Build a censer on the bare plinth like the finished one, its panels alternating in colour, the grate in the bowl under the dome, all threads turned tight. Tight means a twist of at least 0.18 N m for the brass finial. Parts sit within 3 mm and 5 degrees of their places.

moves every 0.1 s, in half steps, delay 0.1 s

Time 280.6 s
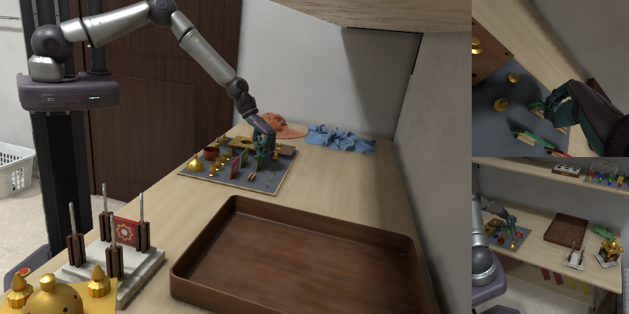C523 R528608518494598484595500468000t515539624i524554625m506554625r490540563l479539557e436500546

R498496500
R498482500r500500497l500500498
R498468500
R498456500r499501497l500501498
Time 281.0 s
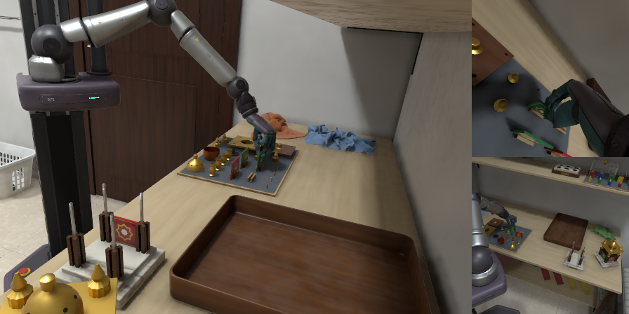C523 R529607518494598484595500468000t515539624i524554625m506554625r491540560l479539554e436500546

R498456500
R496468499
Rr500501499l500501499
R498492500
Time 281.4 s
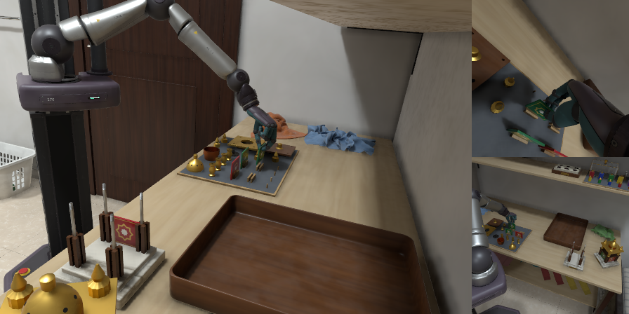C523 R528601518494598484595500468000t515539624i524554625m506554625r490541557l479540552e435496545

hold
Ri499495498r500501499l500501499
hold
R495488497
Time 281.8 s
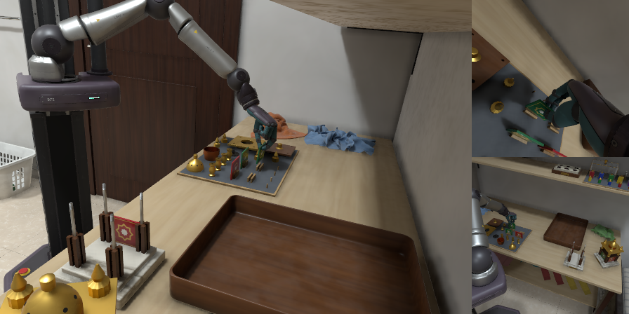C523 R529600518494598484595500468000t515539624i524554625m506554625r490542556l478541551e435495545

R493470493
R484452472
R467444440
R450446406
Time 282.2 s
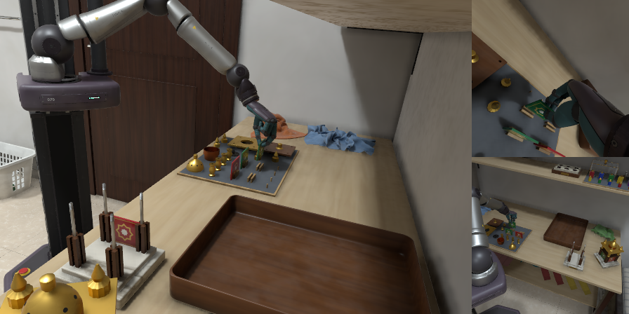C523 R527594514494598484595500468000t515539624i524554625m506554625r490542556l478542551e433490543

R441450385500498498500
R438452378
R436452378
R436452376
